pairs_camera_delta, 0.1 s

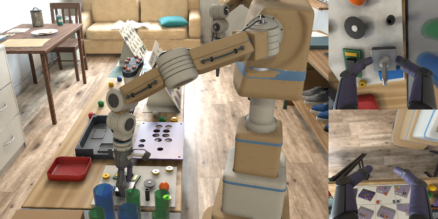R 276 -195 1779, 2 91 42, -15 42 -89, 46, tips 0 -32 146, 0 31 147. L -126 249 1129, 2 91 42, -20 42 -89, 47, tips 0 34 145, 0 -29 146. Base. Camera 749, -2 -90 -43

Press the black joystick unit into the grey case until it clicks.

R: grip=+1 thumb thumb_x=+0 thumb_y=+0 thumb_z=+0 index index_x=+0 index_y=+0 index_z=+0 | L: position x=+0 y=-21 z=-2 rotation rx=+0.1 ry=+3.2 rz=+1.4 grip=-15 thumb thumb_x=+0 thumb_y=-34 thumb_z=-12 index index_x=+0 index_y=+47 index_z=-24
